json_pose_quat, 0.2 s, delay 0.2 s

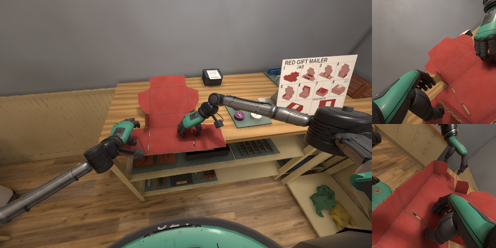R 478 -95 17, 1 0 -100, 4 100 0, 47, tips 17 17 124, 21 78 125, 4 80 125, -12 83 122, -27 85 109. L 477 149 71, 45 -9 -89, -87 17 -46, 58, tips 15 -10 124, 21 -84 125, 4 -83 126, -12 -83 122, -27 -86 110. Base. Head -9 47. Camera 86 -12 546, 66 -10 -75, -15 -99 0
{"right": {"position": [0.478, -0.095, 0.017], "rotation": [0.007, 0.018, 1.000, -0.002], "gripper": 0.047, "thumb": [0.017, 0.017, 0.124], "index": [0.021, 0.078, 0.125], "middle": [0.004, 0.080, 0.125], "ring": [-0.012, 0.083, 0.122], "little": [-0.027, 0.085, 0.109]}, "left": {"position": [0.477, 0.149, 0.071], "rotation": [0.150, -0.616, 0.752, -0.182], "gripper": 0.058, "thumb": [0.015, -0.010, 0.124], "index": [0.021, -0.084, 0.125], "middle": [0.004, -0.083, 0.126], "ring": [-0.012, -0.083, 0.122], "little": [-0.027, -0.086, 0.110]}, "base": [0.000, 0.000, 0.000], "head": [-0.151, 0.821]}

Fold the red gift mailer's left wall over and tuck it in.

{"right": {"position": [0.475, -0.098, 0.002], "rotation": [0.003, 0.016, 1.000, -0.011], "gripper": 0.054, "thumb": [0.015, 0.013, 0.124], "index": [0.021, 0.082, 0.125], "middle": [0.004, 0.081, 0.126], "little": [-0.028, 0.085, 0.109]}, "left": {"position": [0.511, 0.182, 0.062], "rotation": [0.051, -0.657, 0.749, -0.064]}}
